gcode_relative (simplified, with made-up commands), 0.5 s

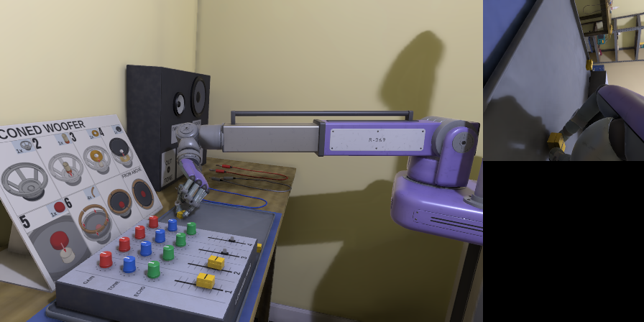R 623 445 20, 14 63 -77, -98 19 -2, 0, tips 15 39 120, 16 62 122, 6 34 82, -8 30 74, -17 31 65. Camera 172 1071 332, 42 -88 -22, -89 -44 7

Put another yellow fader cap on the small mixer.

G91 G1 X-47.3 Y36.9 Z51.2 A0.2 B0.2 C-14.2 S0.0
M100 (thumb) -0.1 4.3 -0.3
M100 (index) 0.9 -4.3 -1.9
M100 (middle) 0.1 -1.1 -5.9
M100 (ring) 0.3 -1.5 -5.2
M100 (little) -0.3 -0.6 -5.2
